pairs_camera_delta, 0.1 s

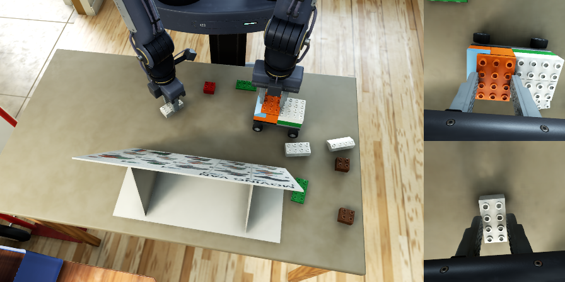R -118 -111 904, 5 47 88, 65 66 -39, 30. L 158 -107 810, 5 46 88, 97 19 -16, 41. Base. Camera 773, -5 -46 -88

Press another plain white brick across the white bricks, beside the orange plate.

R: position x=+0 y=+1 z=+0 | L: position x=+2 y=+6 z=+11 rotation rx=-0.2 ry=+0.0 rz=+0.0 grip=-11 | base forward=+0 left=+0 turn_left=+0.0
